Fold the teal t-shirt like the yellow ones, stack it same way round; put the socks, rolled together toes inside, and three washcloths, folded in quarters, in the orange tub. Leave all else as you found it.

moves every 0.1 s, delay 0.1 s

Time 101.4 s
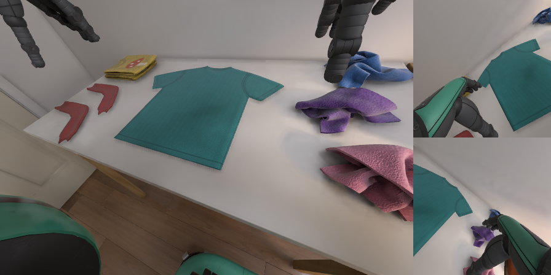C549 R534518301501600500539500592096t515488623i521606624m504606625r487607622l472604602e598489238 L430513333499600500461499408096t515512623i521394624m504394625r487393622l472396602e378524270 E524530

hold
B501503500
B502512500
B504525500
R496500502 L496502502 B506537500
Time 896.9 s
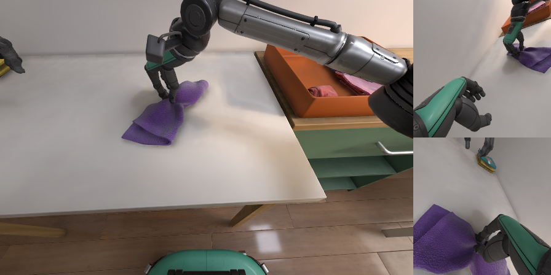C554 R474561336497600502412497547005t519532625i522552626m508552627r487548622l473549609e574526292 L399537322508599511447514416040t515480624i521426625m504426625r487425622l472423609e373536226 E500532

R509484499501498502500
R511485498501497502500
R512486497501496502500i496477489
R514488498501496503500
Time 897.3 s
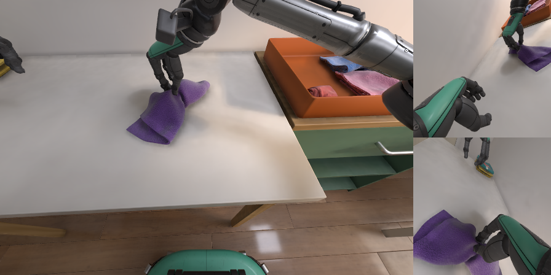C554 R477554335494600503411493544005t519532625i522553626m508552627r487548622l473549609e578525291 L399537322508599512447514416040t515480624i521426625m504426625r487425622l472423609e373536226 E500532

R515490498500496503500
R515493497500496502500
R512494498501497502500
R507497498
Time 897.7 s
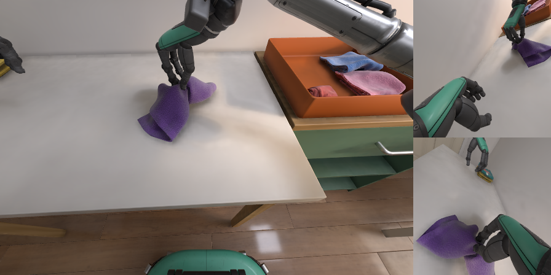C554 R484549334490599504408489539005t519532625i522553626m508552627r487548622l473549609e584526289 L399537322508599511447514416040t515480624i521426625m504426625r487425622l472423609e372536226 E500532

hold
hold
hold
hold
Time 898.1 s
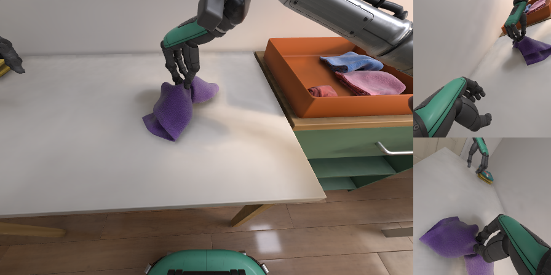C554 R485549334489599504408488538005t519532625i522553626m508552627r487548622l473549609e586526288 L399537322508599511447514416040t515480624i521426625m504426625r487425622l472423609e373536227 E500532

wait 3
R500499501500503500500e502495499
R501499502500507500500
R502498502500509499500
R502498502500509499500
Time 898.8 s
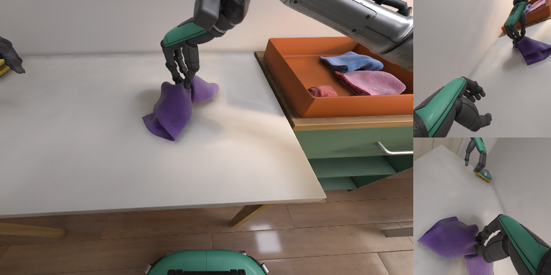C554 R485548334489599505409488541005t519532625i522553626m508552627r487548622l473549609e586525288 L399537322508599511447514416040t515480624i521426625m504426625r487425622l472423609e373536226 E500532

R501498502500510500500
R501499503500512500500
R501499503500513499500
R501499503500513499500
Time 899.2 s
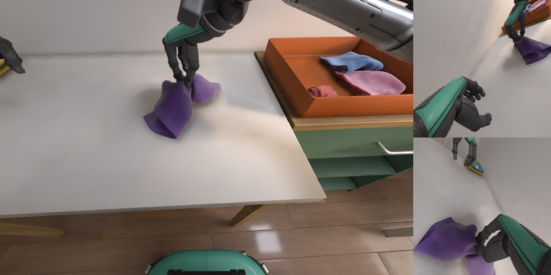C554 R486548336490599506418489556005t518532625i522553626m509552627r487548622l473549609e586523288 L399537322508599511447514416040t515480624i521426625m504426625r487425622l472423609e373536226 E500532

R501499503500514499500
R502499504500514499500
R501499504500515499500
R500499504499516499500
